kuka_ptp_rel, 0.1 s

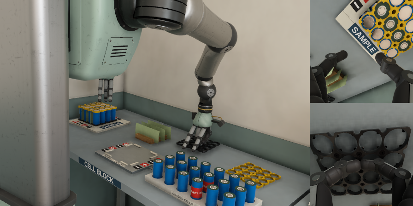R joints 80 6 -125 50 -55 14 -33, 627 -123 15, 0 0 -100, -100 10 0, 0, tips 0 -9 129, 23 104 128, 0 4 130, -23 103 129. L joints 101 49 -123 92 -65 6 -9, 548 347 156, 0 0 -100, 78 62 0, 47, tips 0 34 145, 23 -100 132, 0 -32 147, -23 -100 132. Torso joints 885. Base. Camera -562 -641 511, 81 52 -25, 55 -83 5

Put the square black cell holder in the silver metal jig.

R: PTP_REL {A1 1.45, A2 1.13, A3 0.87, A4 2.40, A5 -0.89, A6 -0.42, A7 0.73}
L: GRIP(47.3)
